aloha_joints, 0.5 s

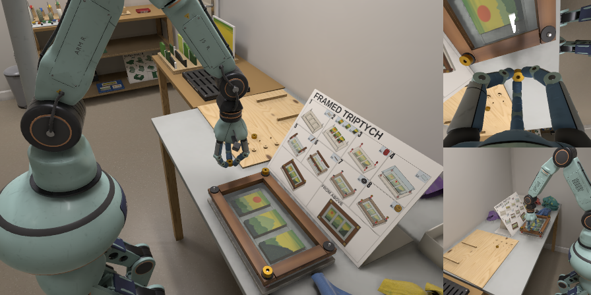R joints 10 20 122 3 31 -146, 384 -74 908, 0 0 -100, -69 73 0, 15, tips 0 -14 146, 15 8 146, -13 7 145. Torso joints 275. Base. Camera 63 -712 1478, 34 73 -59, 91 -42 -1
[0.182, 0.341, 2.123, 0.044, 0.541, -2.547, 0.11, 0.000, -0.014, 0.146, 0.015, 0.008, 0.146, -0.013, 0.007, 0.145, 0.275, 0.000, 0.000, 0.000]

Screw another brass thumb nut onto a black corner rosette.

[0.329, 0.260, 2.300, 0.091, 0.455, -2.859, 0.00, 0.000, -0.002, 0.140, -0.002, -0.002, 0.136, 0.002, 0.002, 0.138, 0.275, 0.000, 0.000, 0.000]
